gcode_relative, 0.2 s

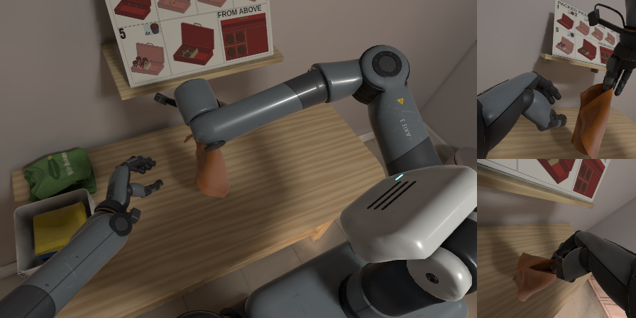R 541 -12 1120, -4 5 -100, 56 -83 -6, 0, tips 18 45 121, 25 59 125, 6 56 124, -13 50 121. L 507 160 1081, 24 -80 -55, -95 -7 -30, 34, tips 16 -22 124, 26 -72 125, 6 -72 125, -15 -73 121. Base. Camera 66 227 1757, 48 -34 -81, -46 -88 10

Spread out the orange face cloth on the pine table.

T1 G91 G1 X1.9 Y1.9 Z0.6 A0.3 B0.2 C-3.4 S0.0
T2 G91 G1 X3.8 Y-10.8 Z5.8 A-0.6 B-2.5 C1.9 S33.6
